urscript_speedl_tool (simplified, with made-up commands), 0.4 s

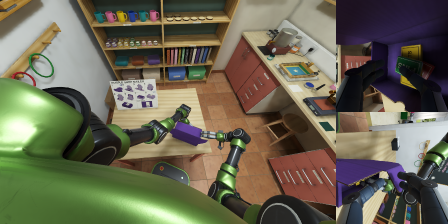R 251 783 263, -92 34 22, -36 -93 -8, 29, tips 0 -24 145, 12 20 146, -12 23 146. L 189 936 348, 47 70 -54, -64 69 33, 31, tips 0 24 145, 12 -24 147, -12 -24 147. Base. Camera 1812, 0 86 50, 100 0 0

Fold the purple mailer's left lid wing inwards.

right: speedl(in_tool([0.020, -0.035, -0.069, 0.10, -0.12, 0.05]), a=5)
right: rq_move(139)
right: set_thumb([0.000, -0.007, 0.001])
right: set_index([0.000, 0.013, 0.000])
right: set_middle([0.000, 0.002, 0.000])
left: speedl(in_tool([0.000, 0.000, 0.000, 0.00, 0.00, 0.00]), a=5)
left: rq_move(125)
left: set_thumb([0.000, 0.000, 0.000])
left: set_index([0.000, 0.000, 0.000])
left: set_middle([0.000, 0.000, 0.000])
set_base([0.000, 0.000, 0.000])
